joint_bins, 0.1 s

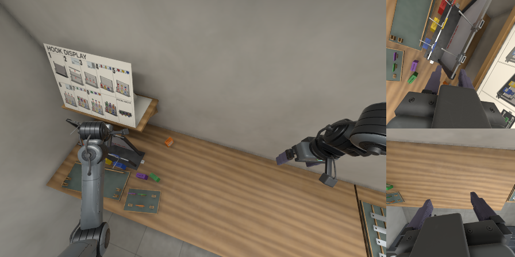R joints -34 127 24 125 -60 16 148, 391 -349 486, 0 0 -100, 0 -100 0, 94. L joints 5 13 10 109 0 -99 85, 490 424 350, 26 26 -93, 96 4 28, 43. Torso joints 691. Head 4 62. Camera 224 4 1005, 47 3 -88, 7 -100 0

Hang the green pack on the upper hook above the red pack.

128 128 128 128 128 128 128 255 117 141 108 135 140 133 161 196 128 128 128
